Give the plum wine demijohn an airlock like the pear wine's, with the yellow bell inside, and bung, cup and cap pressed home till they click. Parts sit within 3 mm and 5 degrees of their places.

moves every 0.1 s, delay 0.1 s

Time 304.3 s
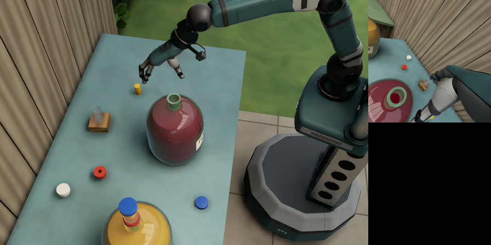C555 R487720455500600499401500488096t515488623i521606624m504606625e602659475

hold
R500498500
R500493500e500493500
R500487500e500486500
R500481500e500481500
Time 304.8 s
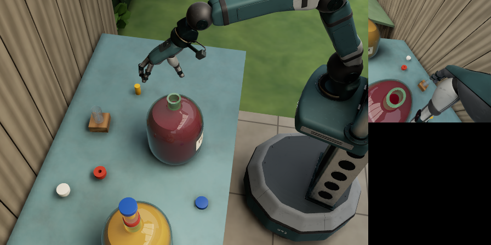C555 R487718455500600499401500488096t515488623i521606624m504606625e602658475

R500477500e500480500
R500475500e501479500
R501477501e501479500
R500479501e500479500
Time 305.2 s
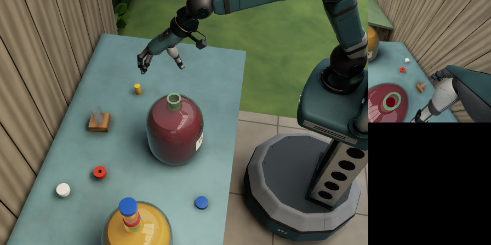C555 R487707455500600499401500488096t515488623i521606624m504606625e602648475

R500480500e500479500
R500479500e500479500
R500479500e500479500
R500478500e500479500
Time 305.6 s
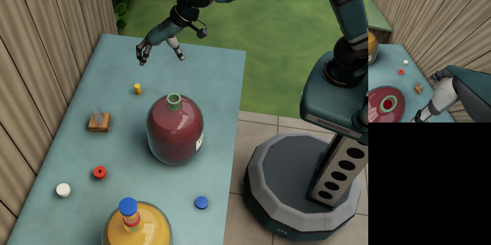C555 R487698455500600499401500488096t515488623i521606624m504606625e602638475

R500480500e500479500
R500479500e500479500
R500479500e500479500
R500479500e500479500
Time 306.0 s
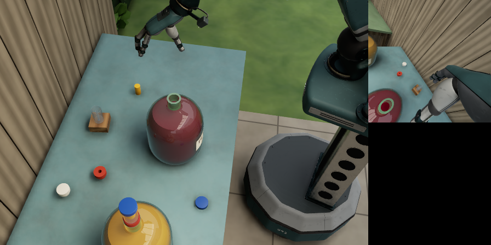C555 R487689455500600499401500488096t515488623i521606624m504606625e602629475

R500482500e500479500
R500487500e499481500
R500494500e500489500
hold
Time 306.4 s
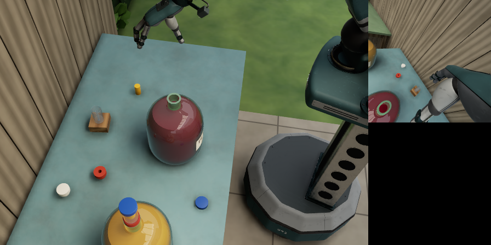C555 R487683455500600499401500488096t515488623i521606624m504606625e602622475

hold
hold
hold
hold
B500500505
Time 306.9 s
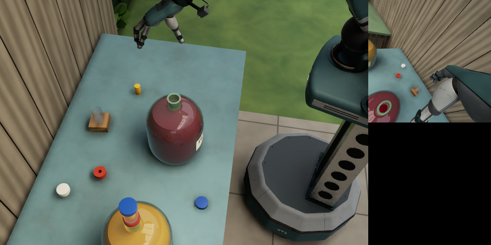C555 R487683455500600499401500488096t515488623i521606624m504606625e602622475

B500500515
B500500528
B500500540
R501499499 B500500551
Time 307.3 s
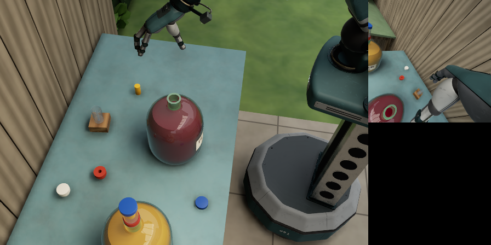C555 R488683446500600499402500482096t515488623i521606624m504606625e602622473

B500500560
R500500499 B500500567
B500500572
B500500576
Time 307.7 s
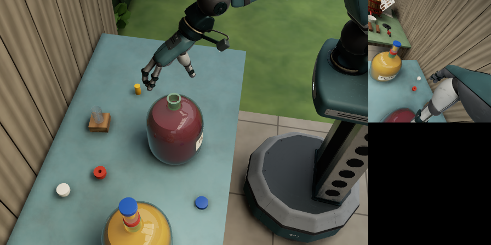C555 R496683415500600499407500464096t515488623i521606624m504606625e603622464

R501499500 B500500577
B500500576
B500500573
B500500568
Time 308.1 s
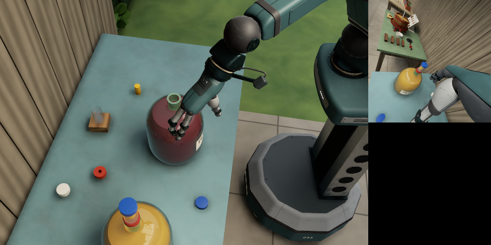C555 R516683377501600499419500441096t515488623i521606624m504606625e608622450

B500500561
B500500552
R499500501 B500500542
B500500530
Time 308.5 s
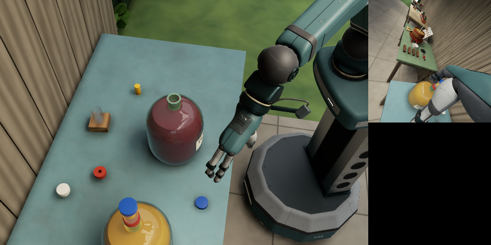C555 R533683356501600500430500429096t515488623i521606624m504606625e612622443

B500500518
R500500501 B502500509
R499500501 B511500514
R499500500 B525501530
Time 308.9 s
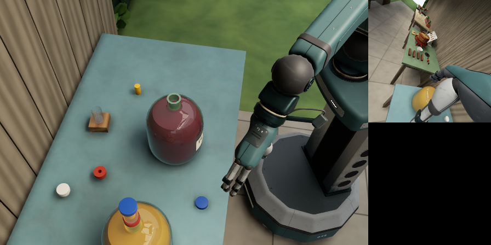C555 R538683350500600499433500426096t515488623i521606624m504606625e612622440

B538502548
R499502498 B546502557
R500500499 B548502558
R501499500 B545502555
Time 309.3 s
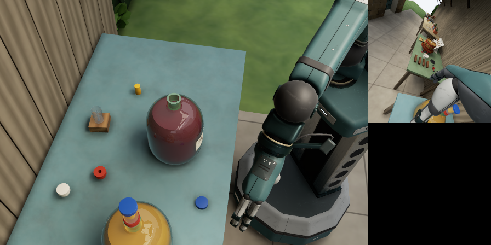C555 R540683331501600500443500418096t515488623i521606624m504606625e603622432

B535501544
B520501526
R501499502
R501498503
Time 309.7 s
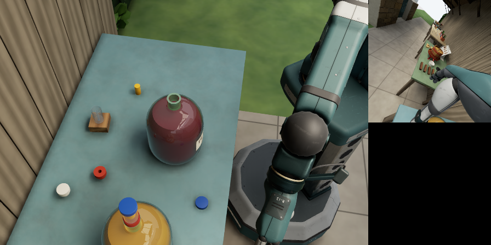C555 R544683315501600500453500412096t515488623i521606624m504606625e595622422

hold
hold
hold
hold
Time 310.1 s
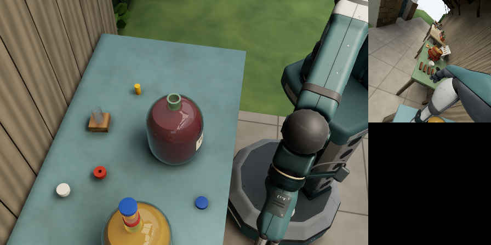C555 R544683316501600500453500412096t515488623i521606624m504606625e595622422

hold
hold
Ri501500500m501500500
Ri502500500
Ri502500500m502500500
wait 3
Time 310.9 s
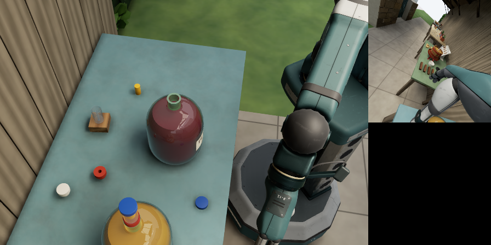C555 R544683316501600500453500412096t515488623i523606624m506606625e595622422

hold
R493506507500502500500t500504501i501494501m500495500
R485513514500505499500t500511501i501485501m500488500
R476519522499508499500t500512501i500486501m500488500
R470525527499510499500t500513500i500489500m500488500
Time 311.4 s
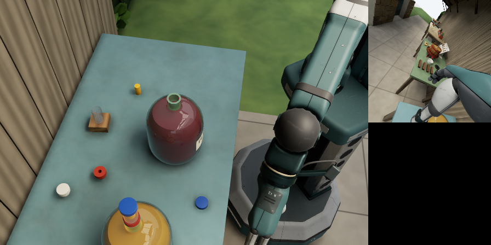C555 R538688322502600499447500415082t515498624i524592626m506596625e594621424

R467528531499511499500t500510500i500496500m500490500
R466528532499511499500t500505500i500496500m500495500
R465528532499511499500i500500499m501500500
R465528532499511499500t500511500i500495500m500496500
